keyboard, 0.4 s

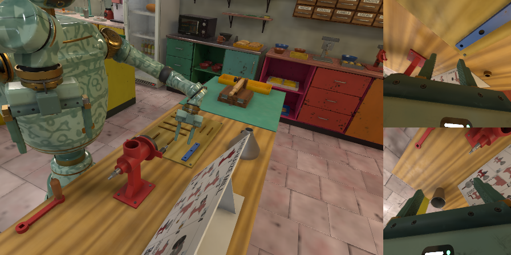R -251 282 380, 0 100 0, 82 0 57, 110. L 15 532 778, -20 88 -43, 98 21 -2, 47. Base. Camera 622, 5 51 86, 99 -10 0

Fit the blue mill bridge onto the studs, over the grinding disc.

L> d19 f10 w16 i9 e11 l9
